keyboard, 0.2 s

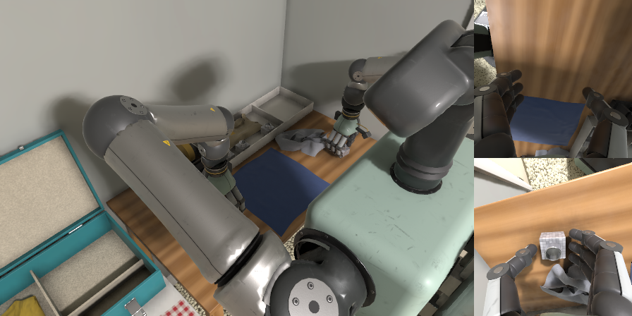R 370 858 944, 1 100 -1, -81 0 -59, 52, tips 0 -36 145, 23 34 146, 0 34 147, -23 34 146. L -69 772 612, 0 100 -1, -76 1 65, 99, tips 0 59 145, 23 -57 147, 0 -57 147, -23 -58 147. Base. Camera 886, -2 69 72, 100 3 0

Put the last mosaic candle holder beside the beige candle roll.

R> f2 x9 thumb 0 5 -1 index 0 -2 0 middle 0 -2 -1 ring 0 -3 0
